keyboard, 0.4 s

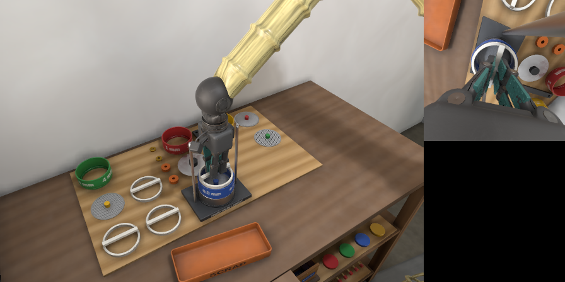R -6 623 608, 0 100 0, -55 0 83, 9. Base. Camera 748, -2 65 76, 100 3 0

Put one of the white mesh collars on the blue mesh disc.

> f3 s1 x9
